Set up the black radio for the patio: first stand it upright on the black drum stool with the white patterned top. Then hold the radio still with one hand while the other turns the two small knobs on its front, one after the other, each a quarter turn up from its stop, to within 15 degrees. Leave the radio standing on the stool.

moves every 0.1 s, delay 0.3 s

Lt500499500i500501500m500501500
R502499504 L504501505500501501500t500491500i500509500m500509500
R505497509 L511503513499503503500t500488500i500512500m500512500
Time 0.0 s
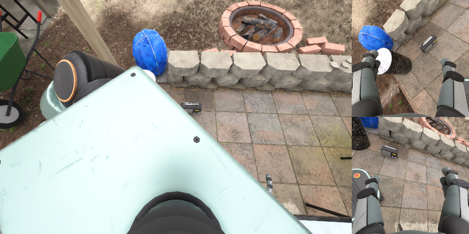C568 R593659234515558580594466508126t500425646i512574647m488574647e564579126 L487654343524570567564541435126t500575645i512426647m488426647e405595268 E548569

R509495516 L520505524498505505500t500489500i500511500m500511500
R513493522 L528508533497507507500t500491500i500511500m500511500
R517490527 L534511539496509509500t500493500i500511500m500511500
R519487529 L537512542496510510500t500494500i500511500m500511500
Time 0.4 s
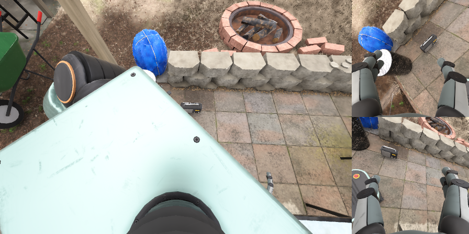C568 R595658237515558580594466508126t500425646i512574647m488574647e564580127 L490655347523571566561542433113t500566646i512436647m488436647e406598271 E548569

R520483529 L537514540496511510500t500494500i500511500m500511500
R520480528501500500500 L537516538496511510500t500494500i500511500m500511500
R520476528 L540517538496511511500t500493500i500511500m500511500
R519475526 L541516536496510512500t500492500i500511500m500511500
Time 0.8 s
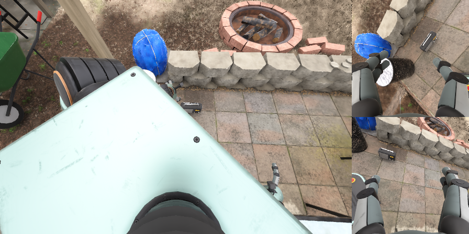C569 R601654247515558580594466508126t500425646i512574647m488574647e562590132 L504660362522578559546545424092t500557646i512448647m488448647e420613285 E548569

R519473525 L543512535496509513500t500491500i500512500m500512500
R519474524 L543506534498508513500t500491500i500512500m500512500
R520474525 L545499535499508513500t500491500i500512500m500512500
R519476524 L544493534499507512500t500491500i500511500m500511500
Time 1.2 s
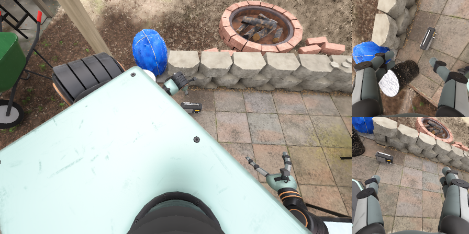C569 R610644259514558580594466508126t500425646i512574647m488574647e566600140 L520668377517584551526546415072t500549646i512460647m488460647e445624297 E548569

R517479522499500500500 L540488533500506510500t500489500i500506500m500506500
R514482518 L535487530500505509500t500488500i500505500m500505500
R511486514 L526490523500504507500t500487500
R508489511 L519492517500503505500t500496499i500505499m500505499
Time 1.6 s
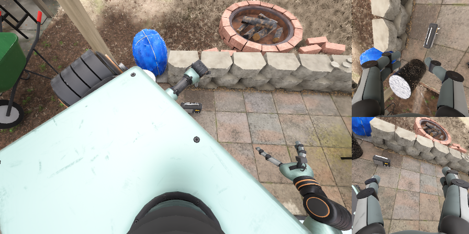C569 R618634269514558580594466508126t500425646i512574647m488574647e571608151 L539667392506588548508547412048t500539646i512474647m488474647e474624308 E548569

R504494506 L510496508500502502500t500487496i500511497m500512497
R501496502 Lt500497500i500500499m500500499
L499498500i500497500m500497500
L499498500500500500500
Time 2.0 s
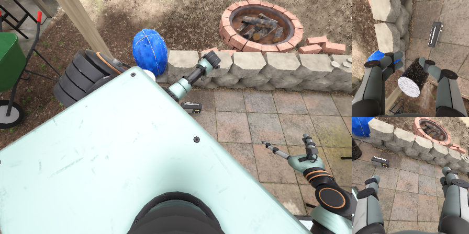C569 R622629275514559580594466508126t500425646i512574647m488574647e573614162 L549664401500588547499547412032t500527646i512478647m488478647e490617317 E548569

L499499500i500497501
Lt500501500
R499501500 L499501500
R499503500e499504501 L499502500e500503501
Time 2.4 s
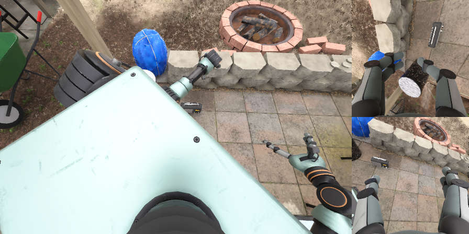C569 R623629275514559580594466508126t500425646i512574647m488574647e574614163 L550663401501588547498547412029t500524646i512478646m488478646e492616318 E548569

R499506499e500507501 L499505500e500507501
R499509499e501511500 L499509499e500511501
R499512500e500514501 L499513499e500513501
R499515500e500518501 L499516499e500517501
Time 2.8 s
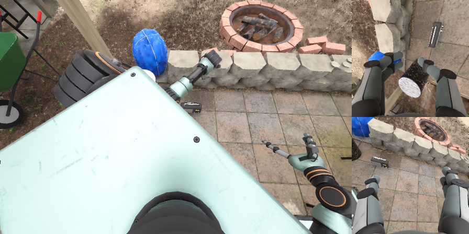C569 R623629275514559580594466508126t500425646i512574647m488574647e574614163 L550664401501588547499547412030t500524646i512477646m488477646e492615318 E548569

R499518500e500520501 L499519500e501519501
R499522499e499522501 L499522500e501521501
R499525499e497523501 L500524500e501521501
R499525499e497524502 L500524500e501521500
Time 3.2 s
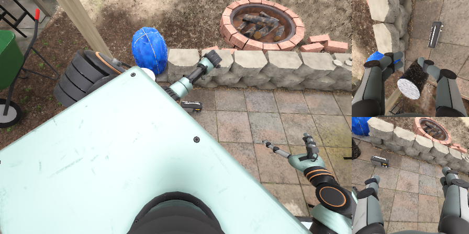C569 R623629275514559580594466508126t500425646i512574647m488574647e573613163 L549664401501588547499547412030t500525646i512477646m488477646e492615318 E548569

R500522500e499523502 L499522499e500521500
R500520500e500522501 L499520499e500521500
R499520500e499522501 L499521500e500521501
R499521499e499522501 L500521500e501521501
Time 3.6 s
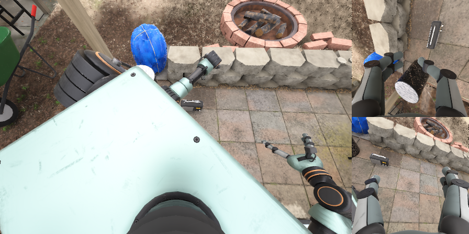C569 R623631275514559580594466508126t500425646i512574647m488574647e573614163 L550665401501588547498547412030t500525646i512477646m488477646e492615318 E548569

R499519499e500522501 L499520500e500521501
R499519500e500522501 L499519499e500521501
R499519500e500522501 L499519499e500521501
R499520500e500522501 L500520500e501521501
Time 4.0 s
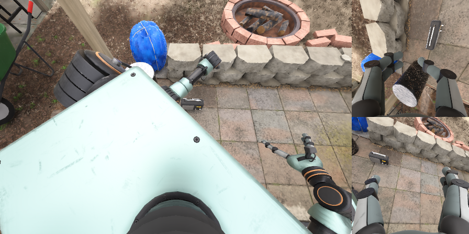C569 R623631275514559580594466508126t500425646i512574647m488574647e573614163 L550666401501588547498547412030t500525646i512477646m488477646e492615318 E548569

R499521499e499522501 L500522500e501521501
R499521499e499522501 L499521500e500521501
R500520500e500522501 L499520499e500521500
R500519500e500522501 L499519500e500521501
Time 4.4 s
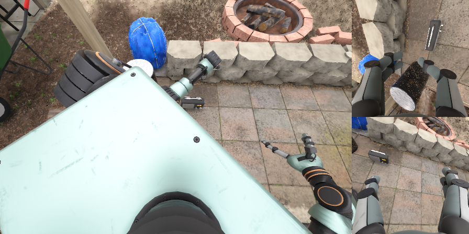C569 R623631275514559580594466508126t500425646i512574647m488574647e573614163 L550665401501588547498547412030t500525646i512477646m488477646e492615318 E548569

R499520500e500522501 L499520499e500521501
R499519499e500521500 L499519500e500520501
R499520499e500521500 L499520500e500521501
R499521500e499522501 L500521500e501521501
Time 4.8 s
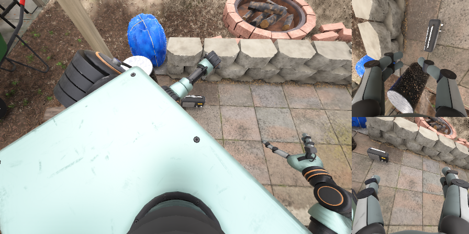C569 R623631275514559580594466508126t500425646i512574647m488574647e573614163 L549665401501588547498547412030t500525646i512477646m488477646e492615318 E548569

R499521500e499523501 L500521500e501521501
R500520500e500522501 L500520499e500521500
R500519499e501521500 L499520499e500521500
R499519499e500521500 L499519500e500520501
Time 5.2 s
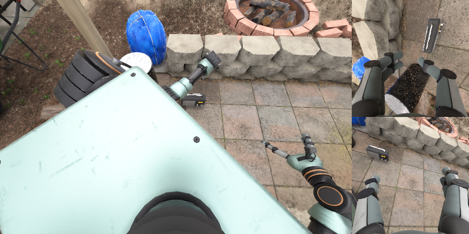C569 R623631275514559580594466508126t500425646i512574647m488574647e573614163 L549666401501588547498547412030t500525646i512477646m488477646e492615318 E548569

R499521500e499522501 L499521500e500521501
R499521500e499522501 L500520500e500521501
R500520500e500522501 L500521499e500521500
R499520499e500522500 L500520500e500521501
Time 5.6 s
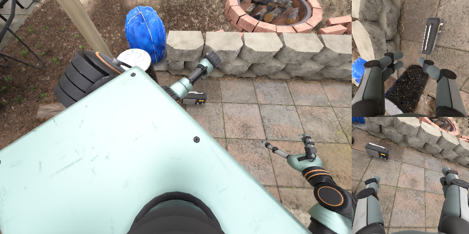C569 R623631275514559580594466508126t500425646i512574647m488574647e573614163 L549665401501588547499547412030t500525646i512477646m488477646e492615318 E548569

R500520500e500522501 L499521500e500522501
R499520500e500522501 L499520500e500521501
R499520500e500522501 L499520499e500521500
R499520499e500522500 L500520499e500521500
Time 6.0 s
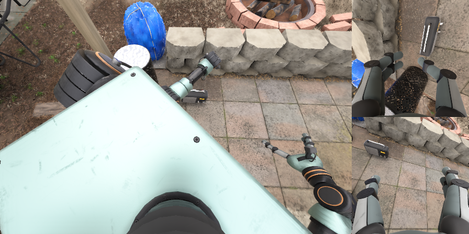C569 R623631275514559580594466508126t500425646i512574647m488574647e573614163 L550665401501588547498547412030t500525646i512477646m488477646e492615318 E548569

R500520499e500521500 L500520500e500521501
R500521500e499522501 L500520500e500521501
R500521500e499522501 L499520500e500521501
R499520500e499522501 L499520500e500521501
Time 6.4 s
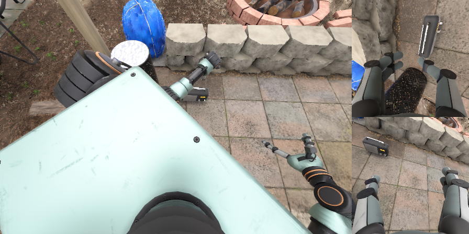C569 R623631275514559580594466508126t500425646i512574647m488574647e573614163 L550665401501588547498547412030t500525646i512477646m488477646e492615318 E548569

R499519500e500521500 L499520500e500521501
R499519500e500521500 L500520500e500521501
R500519500e501521500 L500519500e500521500
R500517499e502520500 L500517500e500521500
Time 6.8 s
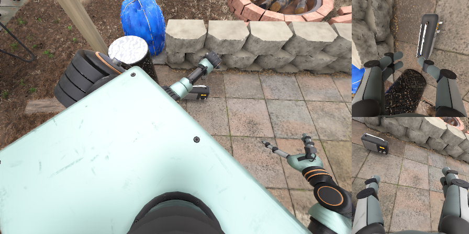C569 R623631275514559580594466508126t500425646i512574647m488574647e573614164 L549665401501588547499547412030t500525646i512477646m488477646e492615318 E548569

R499515499e503520499 L500514499e500521501
R499511500e502515500 L499511499e500516501
R500507500e501510501 L499508500e500510501
R500504500e500505501 L499504500e500504501
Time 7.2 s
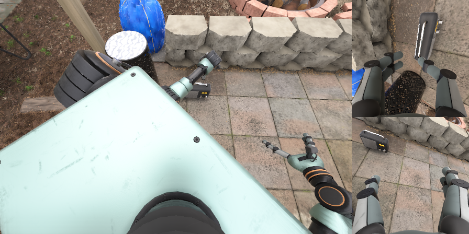C569 R623630275514559580594466508126t500425646i512574647m488574647e573613163 L550665401501588547499547412030t500525646i512477646m488477646e492615318 E548569

hold
hold
L500500500
hold
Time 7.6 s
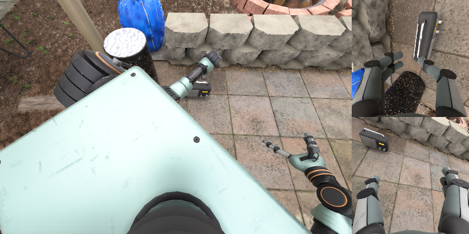C569 R623629275514559580594466508126t500425646i512574647m488574647e574614163 L549663401501588547499547412030t500525646i512477646m488477646e492616318 E548569

hold
R499500499 L500501499
R499505499e500507500 L500506499e500506500
R500514500e500515500 L499514500e500515500
R500522500e499523501 L499522500e500521501
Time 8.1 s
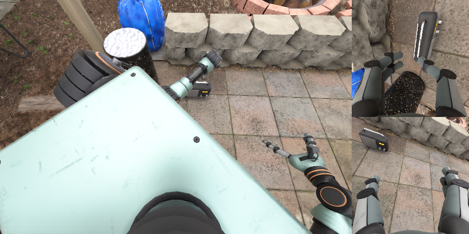C569 R623629275514559580594466508126t500425646i512574647m488574647e574614163 L550664401501588547498547412030t500525646i512477646m488477646e492616318 E548569

R500526500e497525502 L499527500e500523500
R499525500e497524501 L500525500e500522500
R499523500e498523501 L500522500e500522500
R500522500e499523501 L500521500e500522501
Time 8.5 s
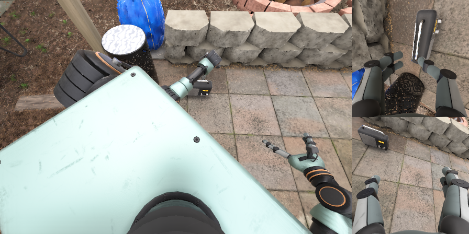C569 R623630275514559580594466508126t500425646i512574647m488574647e574613163 L549665401500588547498547412030t500525646i512477646m488477646e492615318 E548569

R500520500e500522500 L500521500e500521500
R499519500e500521500 L500520500e500521500
R499515500e503520499 L500515500e500521501
R500508499e504513499 L499507499e500515501
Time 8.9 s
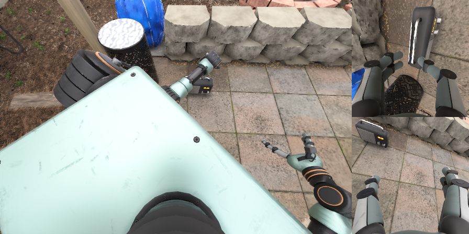C569 R623631275514559580594466508126t500425646i512574647m488574647e573614164 L550665401501588547498547412030t500525646i512477646m488477646e492615318 E548569

L499501500
hold
R499500500 L500500500
hold
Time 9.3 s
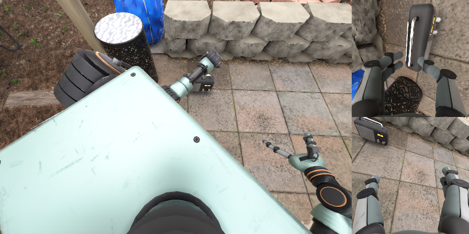C569 R623629275514559580594466508126t500425646i512574647m488574647e574614163 L549663401501588547499547412030t500525646i512477646m488477646e492616318 E548569

L500500500
L500506502500501500500
L502515506
L503523510500501500500
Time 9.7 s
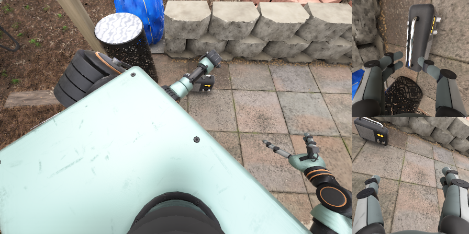C569 R623629275514559580594466508126t500425646i512574647m488574647e574614163 L550664401501588547498547412030t500525646i512477646m488477646e492616318 E548569

L504527513500502499500
L502529514500502499500
L500528513500502500500
L499523510
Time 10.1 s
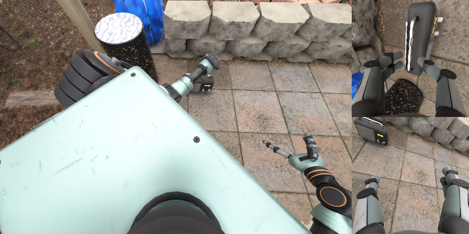C569 R623629275514559580594466508126t500425646i512574647m488574647e574614163 L551671404501588547497547412030t500525646i512477646m488477646e494614320 E548569

L499517508
L500511506500501499500
L500508504
L500506503
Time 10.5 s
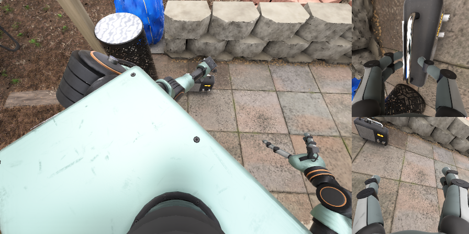C569 R623629275514559580594466508126t500425646i512574647m488574647e574614163 L551682409502588547495547412030t500525646i512477646m488477646e497610325 E548569

L500505503
L500504503
L499504501
hold
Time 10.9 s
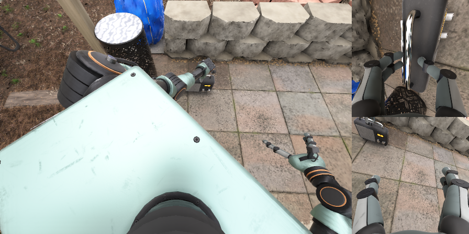C569 R623629275514559580594466508126t500425646i512574647m488574647e574614163 L551686411503588547495547412030t500524646i512477646m488477646e499607328 E548569

L498503500t500503501
Lt500504501
hold
L498503499t500501501i500502500m500501500
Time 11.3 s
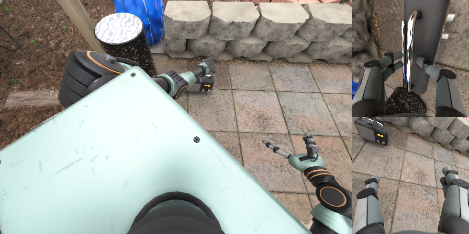C569 R623629275514559580594466508126t500425646i512574647m488574647e574614163 L551686412503588547495547412028t500522645i512477646m488477646e501605330 E548569

L498500498t500498501i500505500m500504500
L498498496
L498497496t500497501i500505500m500504501
Lt500496500i500505500m500504500
L500498500t500495500i500505500m500504500
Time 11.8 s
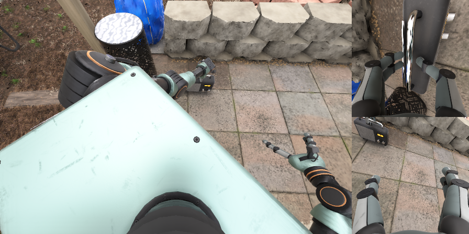C569 R623629275514559580594466508126t500425646i512574647m488574647e574614163 L551686412503589546495546412024t500520645i512479646m488479646e500605329 E548569

Lt500495500i500505500m500505500
Lt500495500i500505500m500504500
Lt500495500i500505500m500504500
Lt500495500i500500499m500505500
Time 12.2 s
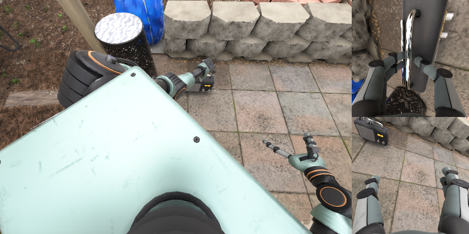C569 R623629275514559580594466508126t500425646i512574647m488574647e574614163 L551686411503588546495547412015t500516645i512485647m488483646e499607328 E548569

Lt500495500i500499499m500505500
Lt500495500m500499500
Lt500497500m500501499
Lt500494497i500507498m500507497
